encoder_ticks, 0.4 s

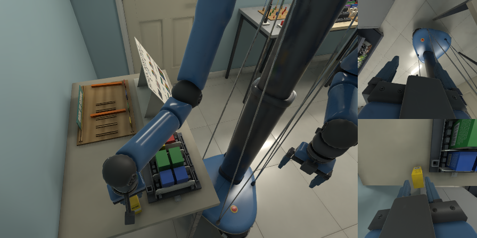R joints -10 23 75 -5 -101 122, 561 -152 117, -4 -10 -99, -92 39 0, 40. L joints 6 -49 144 0 -96 -6, 150 223 153, 0 0 -100, 0 -100 0, 94. Torso joints 845. Base. Camera 645 98 762, -51 -41 -76, -65 76 3
1935,2312,2902,1989,896,3434,40,2115,1491,3691,2048,961,1979,94,845,0,0,2048

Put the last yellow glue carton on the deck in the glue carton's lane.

1935,2314,2865,1991,924,3461,37,2115,1491,3691,2048,961,1979,94,845,0,0,2048
